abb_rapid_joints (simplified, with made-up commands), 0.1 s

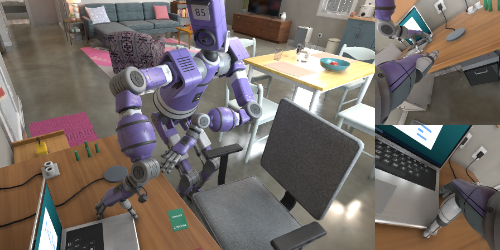R joints -11 112 -9 83 -94 65 -42, 318 -647 764, 0 -1 -100, -63 -78 1, 96, tips 18 -14 123, 22 108 123, 4 106 125, -13 107 121. L joints 82 -11 -95 99 -151 58 -146, 235 -311 755, -1 -17 -99, -16 97 -17, 30, tips 55 -104 75, 27 -143 97, 4 -153 102, -18 -145 97. Torso joints 334. Camera 865 -850 1472, -62 59 -52, 68 74 3
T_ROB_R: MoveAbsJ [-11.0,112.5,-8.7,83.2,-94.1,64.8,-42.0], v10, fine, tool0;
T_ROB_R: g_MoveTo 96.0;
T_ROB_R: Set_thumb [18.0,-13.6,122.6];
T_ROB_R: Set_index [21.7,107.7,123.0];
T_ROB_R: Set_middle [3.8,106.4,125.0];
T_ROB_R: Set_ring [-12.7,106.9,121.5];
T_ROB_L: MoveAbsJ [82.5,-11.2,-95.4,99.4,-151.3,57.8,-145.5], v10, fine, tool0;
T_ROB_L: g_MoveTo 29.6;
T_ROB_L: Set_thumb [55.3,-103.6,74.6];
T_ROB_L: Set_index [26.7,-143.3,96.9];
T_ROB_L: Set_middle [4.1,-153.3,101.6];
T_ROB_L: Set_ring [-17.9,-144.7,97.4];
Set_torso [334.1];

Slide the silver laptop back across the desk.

T_ROB_R: MoveAbsJ [-12.2,114.3,-8.7,84.5,-96.1,65.1,-39.5], v80, fine, tool0;
T_ROB_R: g_MoveTo 85.7;
T_ROB_R: Set_thumb [16.9,0.7,126.5];
T_ROB_R: Set_index [28.5,97.5,126.0];
T_ROB_R: Set_middle [3.9,105.8,125.6];
T_ROB_R: Set_ring [-12.5,106.2,121.7];
T_ROB_L: MoveAbsJ [82.5,-11.2,-95.4,99.3,-151.2,57.8,-145.6], v10, fine, tool0;
T_ROB_L: g_MoveTo 29.9;
T_ROB_L: Set_thumb [55.4,-103.6,74.6];
T_ROB_L: Set_index [27.0,-143.4,97.3];
T_ROB_L: Set_middle [4.1,-153.5,102.4];
T_ROB_L: Set_ring [-17.8,-144.7,97.4];
